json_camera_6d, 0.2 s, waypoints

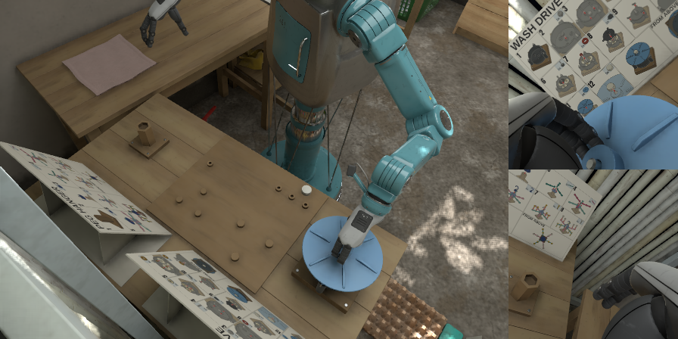R -266 -404 1104, -1 58 81, -88 38 -28, 96, tips 15 -12 123, 21 106 124, 4 106 125. L 218 189 881, -2 60 80, 58 -65 50, 34, tips 16 -21 124, 21 -70 125, 3 -70 125. Camera 973, 1 -58 -81
{"right": {"position": [-0.266, -0.404, 1.104], "rotation": [0.475, 0.717, -0.511, -0.880, 0.381, -0.284], "gripper": 0.096, "thumb": [0.015, -0.012, 0.123], "index": [0.021, 0.106, 0.124], "middle": [0.004, 0.106, 0.125]}, "left": {"position": [0.218, 0.189, 0.881], "rotation": [-0.817, -0.474, 0.330, 0.577, -0.646, 0.500], "gripper": 0.034, "thumb": [0.016, -0.021, 0.124], "index": [0.021, -0.070, 0.125], "middle": [0.003, -0.070, 0.125]}}

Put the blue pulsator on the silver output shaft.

{"right": {"position": [-0.266, -0.404, 1.105], "rotation": [0.475, 0.716, -0.511, -0.880, 0.381, -0.284], "gripper": 0.096, "thumb": [0.015, -0.012, 0.123], "index": [0.021, 0.106, 0.124], "middle": [0.004, 0.106, 0.125]}, "left": {"position": [0.218, 0.188, 0.881], "rotation": [-0.815, -0.475, 0.331, 0.579, -0.645, 0.499], "gripper": 0.037, "thumb": [0.015, -0.019, 0.124], "index": [0.021, -0.072, 0.125], "middle": [0.004, -0.072, 0.125]}}
